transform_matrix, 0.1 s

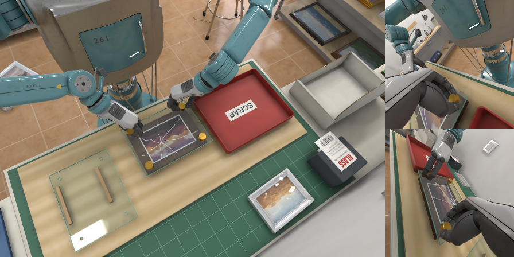R 399 -88 64, -1 -1 -100, 82 57 -1, 17, tips 16 31 124, 24 62 125, 6 63 125. L 399 102 64, 1 1 -100, 38 92 1, 16, tips 14 -30 124, 24 -61 126, 6 -62 125. Base. Camera 770 -130 768, -35 28 -89, 51 86 6
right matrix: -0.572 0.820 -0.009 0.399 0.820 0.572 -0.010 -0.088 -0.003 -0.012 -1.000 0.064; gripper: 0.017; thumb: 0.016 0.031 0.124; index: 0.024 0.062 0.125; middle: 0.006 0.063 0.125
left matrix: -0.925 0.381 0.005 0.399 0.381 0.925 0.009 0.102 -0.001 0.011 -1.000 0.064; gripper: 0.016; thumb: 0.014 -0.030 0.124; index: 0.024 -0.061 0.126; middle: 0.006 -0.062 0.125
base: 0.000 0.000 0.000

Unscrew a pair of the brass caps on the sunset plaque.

right matrix: -0.838 0.546 -0.006 0.399 0.546 0.838 -0.004 -0.088 0.003 -0.006 -1.000 0.065; gripper: 0.002; thumb: 0.016 0.047 0.119; index: 0.023 0.056 0.123; middle: 0.006 0.055 0.122
left matrix: -1.000 -0.011 0.001 0.399 -0.011 1.000 0.011 0.100 -0.001 0.011 -1.000 0.065; gripper: 0.002; thumb: 0.017 -0.046 0.119; index: 0.022 -0.051 0.122; middle: 0.006 -0.056 0.122
